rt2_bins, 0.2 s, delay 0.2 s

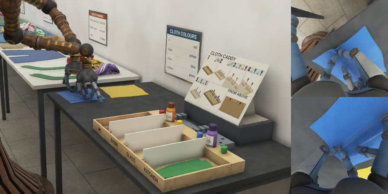R 505 -78 839, 2 0 -100, 98 20 2, 0, tips 0 -8 178, 139 0 161, 0 11 179, -140 0 161. L 493 116 840, -1 0 -100, 98 20 -1, 8, tips 0 8 178, 140 0 160, 0 -19 181, -139 0 161. Base. Camera -261 -2190 1521, 46 84 -29, 88 -47 3

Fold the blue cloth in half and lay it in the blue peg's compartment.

0 128 128 128 128 128 128 255 128 128 128 128 128 128 128 128 128 128 128 128 128 128 128 128 128 128 255 128 128 128 128 128 128 127 129 128 128 128 128 128 128 128
